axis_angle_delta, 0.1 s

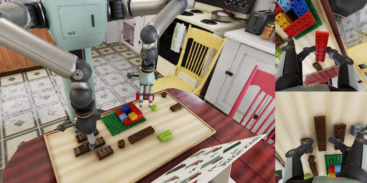R 586 -165 816, 0 0 -100, -100 1 0, 43, tips 0 -31 145, 23 99 132, 0 29 147, -23 102 129. L 481 183 852, 1 1 -100, -84 54 0, 25, tips 0 22 144, 23 -83 144, 0 -21 146, -23 -83 144. Base. Camera 1050 -279 1411, -65 47 -60, 55 83 7

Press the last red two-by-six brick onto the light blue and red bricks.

right position: 0.0 0.0 0.0; gripper: 4.3; thumb: 0.0 -0.1 0.0; index: 0.0 0.3 -0.3; middle: 0.0 0.0 0.0; ring: 0.0 0.0 0.0
left position: 0.9 -4.1 0.8; rotation: -0.02 0.02 -1.00 19.5; gripper: 1.0; thumb: 0.0 -2.4 -1.0; index: 0.0 -0.5 -0.4; middle: 0.0 3.5 -1.9; ring: 0.0 -0.5 -0.4
base: 0.0 0.0 0.0
